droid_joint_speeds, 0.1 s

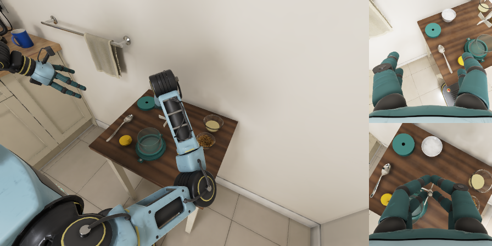R joints 60 26 -40 103 52 -97 110, 565 -87 196, 46 27 -84, 51 -86 1, 0, tips 19 -6 131, 19 7 131, -19 11 131, -19 -13 131. L joints 19 69 13 142 -100 90 -64, 423 253 263, 64 -24 -73, -39 -92 -3, 112, tips 19 66 131, 19 -66 131, -19 -66 131, -19 66 131. Torso joints 630. Base. Camera 126 -384 679, 59 29 -75, 47 -88 3

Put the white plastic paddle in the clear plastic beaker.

[-0.10, 0.09, -0.17, 0.77, 0.07, -0.23, 0.65, 1.00, 0.000, 0.000, 0.000, 0.000, 0.000, 0.000, 0.000, 0.000, 0.000, 0.000, 0.000, 0.000, -0.07, -0.03, 0.03, 0.02, -0.04, 0.00, -0.01, 0.00, 0.000, 0.000, 0.000, 0.000, 0.000, 0.000, 0.000, 0.000, 0.000, 0.000, 0.000, 0.000, 0.012, 0.000, 0.000, 0.00]
